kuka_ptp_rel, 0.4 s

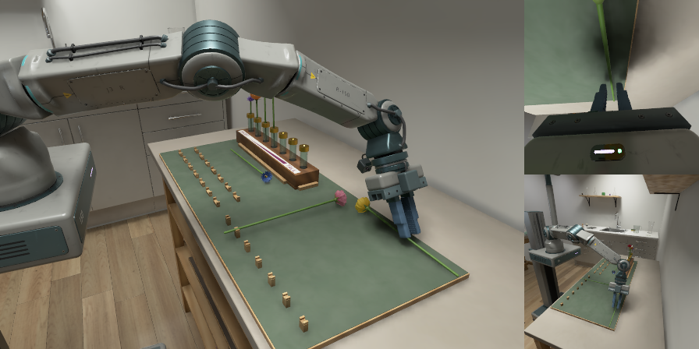R joints 20 77 29 47 -67 64 -79, 763 -226 863, 7 -51 -86, 99 15 0, 17. Torso joints 589. Base. Camera 312 -679 1273, 28 85 -44, 95 -33 -2

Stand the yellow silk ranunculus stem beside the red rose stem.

PTP_REL {A1 -0.18, A2 1.53, A3 -0.39, A4 -1.53, A5 0.01, A6 -0.57, A7 -0.39}
